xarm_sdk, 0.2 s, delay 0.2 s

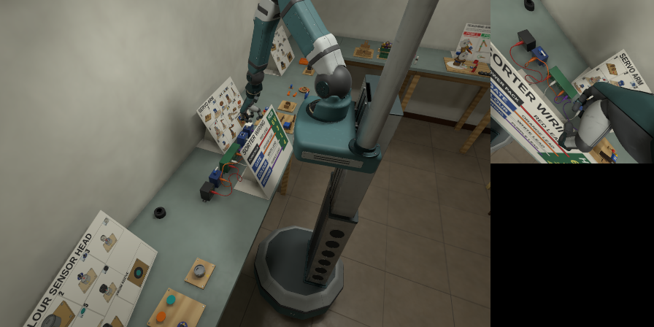R 360 -206 281, -50 -6 -86, 87 -5 -50, 15, tips 17 26 107, 18 68 108, 6 44 74. Base. Camera 119 848 1043, 19 -69 -70, -96 -27 0
arm.set_servo_cartesian([359.9, -205.6, 281.5, -150.2, 4.6, 89.1])
arm.set_gripper_position(135)
arm.move_thumb(16.9, 25.7, 106.8)
arm.move_index(17.6, 68.1, 107.7)
arm.move_middle(5.8, 43.8, 74.2)
base.move(0.0, 0.0, 0.0)

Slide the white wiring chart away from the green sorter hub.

arm.set_servo_cartesian([379.5, -208.5, 340.9, -150.3, 4.7, 90.4])
arm.set_gripper_position(224)
arm.move_thumb(16.0, 19.0, 106.7)
arm.move_index(15.7, 74.9, 107.7)
arm.move_middle(5.8, 43.8, 74.1)
